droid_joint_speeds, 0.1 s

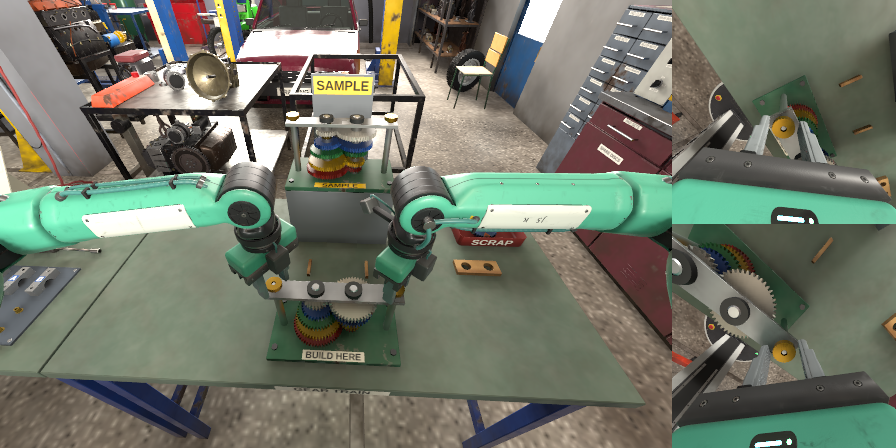R joints 91 40 -89 129 -89 91 42, 424 -125 168, 1 0 -100, 73 -68 0, 40. L joints 87 37 -84 124 90 -94 -43, 443 106 168, 0 -1 -100, 76 -65 1, 40. Torso joints 655. Base. Camera 139 -3 602, 73 -2 -68, -3 -100 0

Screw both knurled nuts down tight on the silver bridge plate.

[0.02, -0.01, -0.19, 0.00, -0.08, -0.16, -2.12, 0.63, -0.05, 0.02, -0.10, 0.01, -0.11, 0.09, 2.00, 0.63, 0.050, 0.000, 0.000, 0.00]
